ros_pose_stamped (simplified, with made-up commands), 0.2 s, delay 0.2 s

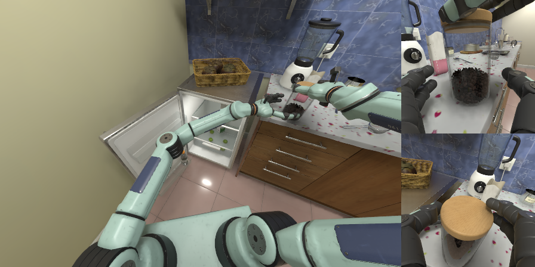R 535 -599 1032, 88 -36 -31, -34 -93 12, 86, tips 0 -59 176, 15 43 178, -15 56 178. L 544 -549 922, -1 -100 0, -100 1 0, 128, tips 0 76 177, 15 -74 178, -15 -74 178. Camera 49 -13 1333, 67 -11 -73, -16 -99 0
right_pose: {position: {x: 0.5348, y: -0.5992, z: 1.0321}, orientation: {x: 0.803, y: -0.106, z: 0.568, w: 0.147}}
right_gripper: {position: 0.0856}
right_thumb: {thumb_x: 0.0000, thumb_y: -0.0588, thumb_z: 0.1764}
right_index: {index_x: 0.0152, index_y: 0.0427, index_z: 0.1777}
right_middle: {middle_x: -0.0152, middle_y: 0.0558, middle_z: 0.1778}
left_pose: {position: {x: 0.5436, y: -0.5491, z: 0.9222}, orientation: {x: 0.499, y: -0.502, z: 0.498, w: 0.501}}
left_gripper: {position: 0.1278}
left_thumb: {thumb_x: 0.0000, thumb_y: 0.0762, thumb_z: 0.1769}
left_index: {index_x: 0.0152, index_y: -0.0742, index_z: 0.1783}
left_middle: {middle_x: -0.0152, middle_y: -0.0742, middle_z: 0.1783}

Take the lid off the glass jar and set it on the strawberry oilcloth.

right_pose: {position: {x: 0.5352, y: -0.5994, z: 1.0316}, orientation: {x: 0.803, y: -0.106, z: 0.568, w: 0.146}}
right_gripper: {position: 0.0704}
right_thumb: {thumb_x: 0.0000, thumb_y: -0.0501, thumb_z: 0.1765}
right_index: {index_x: 0.0152, index_y: 0.0430, index_z: 0.1777}
right_middle: {middle_x: -0.0152, middle_y: 0.0421, middle_z: 0.1772}
left_pose: {position: {x: 0.5435, y: -0.5918, z: 0.9202}, orientation: {x: 0.500, y: -0.499, z: 0.501, w: 0.500}}
left_gripper: {position: 0.1283}
left_thumb: {thumb_x: 0.0000, thumb_y: 0.0764, thumb_z: 0.1766}
left_index: {index_x: 0.0152, index_y: -0.0746, index_z: 0.1779}
left_middle: {middle_x: -0.0152, middle_y: -0.0746, middle_z: 0.1779}
